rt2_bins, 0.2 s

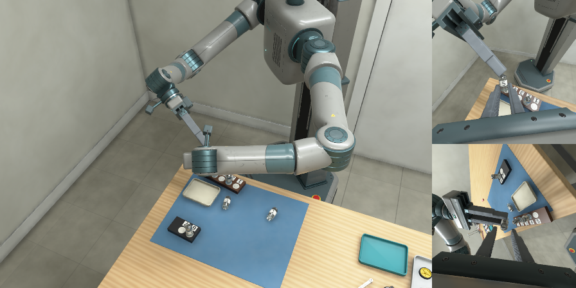R 521 347 1015, -37 76 -53, -18 -62 -76, 40. L 530 391 984, -16 -69 -71, -97 24 -1, 21. Camera 713 1228 1891, -18 -69 -70, -95 30 -5

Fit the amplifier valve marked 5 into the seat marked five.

0 130 137 120 125 130 127 176 128 128 128 128 128 128 225
